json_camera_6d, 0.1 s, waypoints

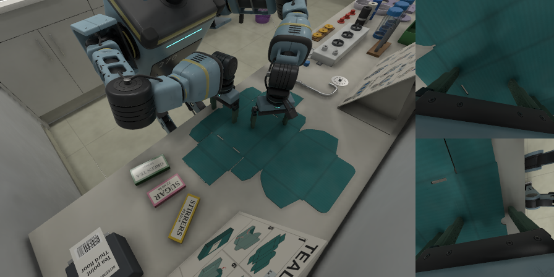R 63 -100 785, 8 61 79, -68 -55 49, 100. L 227 -57 743, 5 59 81, -99 11 -2, 110. Base. Camera 595, -5 -58 -81
{"right": {"position": [0.063, -0.100, 0.785], "rotation": [-0.730, 0.577, -0.368, -0.679, -0.548, 0.488], "gripper": 0.100}, "left": {"position": [0.227, -0.057, 0.743], "rotation": [0.096, 0.803, -0.589, -0.994, 0.108, -0.016], "gripper": 0.110}, "base": [0.000, 0.000, 0.000]}

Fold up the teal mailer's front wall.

{"right": {"position": [0.064, -0.096, 0.789], "rotation": [-0.725, 0.577, -0.377, -0.684, -0.539, 0.491], "gripper": 0.101}, "left": {"position": [0.227, -0.050, 0.752], "rotation": [0.099, 0.804, -0.587, -0.994, 0.107, -0.021], "gripper": 0.110}, "base": [0.000, 0.001, -0.001]}
